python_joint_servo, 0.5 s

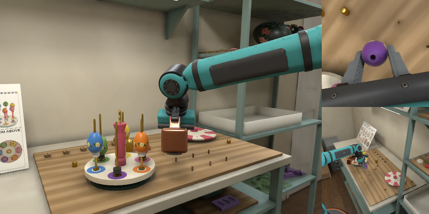R joints -50 -8 111 -20 70 -106, 464 367 76, 32 -11 -94, -32 -95 0, 42. Base. Camera -261 583 318, 96 -22 -16, -22 -98 1
arm.servo_j([-0.868, -0.132, 1.944, -0.345, 1.214, -1.848])
arm.gripper.move(0.042)
base.move(0.000, 0.000, 0.000)

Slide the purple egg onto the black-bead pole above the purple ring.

arm.servo_j([-0.977, -0.108, 1.684, -0.337, 1.475, -1.817])
arm.gripper.move(0.037)
